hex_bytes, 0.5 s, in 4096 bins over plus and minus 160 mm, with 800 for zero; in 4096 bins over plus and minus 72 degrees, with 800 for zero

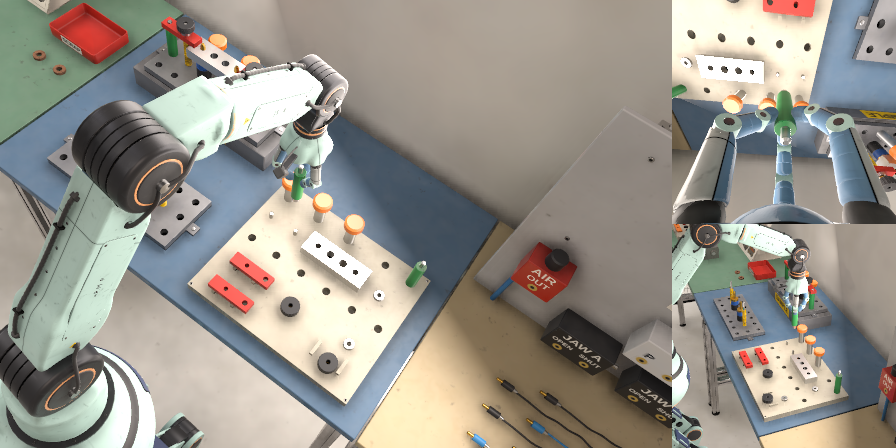R 80 939 645, 0 100 0, -51 0 86, 17, tips 0 -16 146, 15 9 146, -14 8 146. Base. Camera 1149, 14 86 50, 99 -16 0

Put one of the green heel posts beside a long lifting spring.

BB9C7572B8027FF81AFB9800800800800800800800800800800800800
